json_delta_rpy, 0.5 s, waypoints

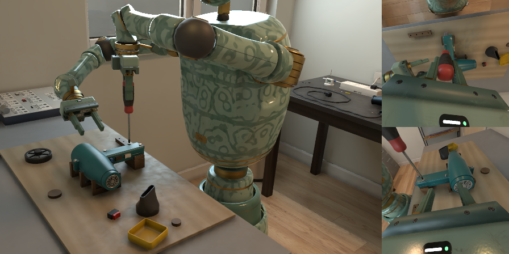R 472 -158 120, 0 91 -42, 100 1 1, 56. L 391 -65 245, 1 -1 -100, 35 94 0, 29. Base. Camera 926 902 586, -58 -72 -37, -79 61 4

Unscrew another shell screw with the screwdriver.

{"right": {"position": {"x": 0.3, "y": -0.5, "z": 0.0}}, "left": {"position": {"x": -0.9, "y": 0.0, "z": -3.9}, "rotation": {"roll": 0.2, "pitch": 0.5, "yaw": 69.0}, "grip": 0.01}}
